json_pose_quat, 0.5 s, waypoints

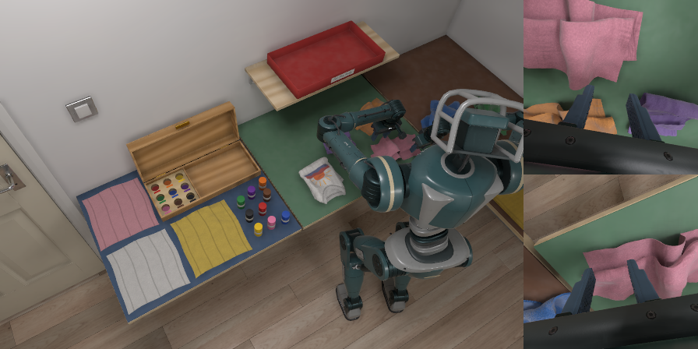R 388 -152 53, 23 6 -97, -21 98 1, 45. L 445 15 93, 13 2 -99, -16 99 0, 45. Base. Camera -598 735 1570, 53 -10 -84, -17 -99 2
{"right": {"position": [0.388, -0.152, 0.053], "rotation": [0.117, -0.106, 0.987, 0.016], "gripper": 0.045}, "left": {"position": [0.445, 0.015, 0.093], "rotation": [0.068, -0.080, 0.994, 0.006], "gripper": 0.045}, "base": [0.000, 0.000, 0.000]}

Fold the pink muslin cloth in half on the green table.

{"right": {"position": [0.388, -0.151, 0.016], "rotation": [0.119, -0.106, 0.987, 0.019]}, "left": {"position": [0.445, 0.015, 0.094]}}
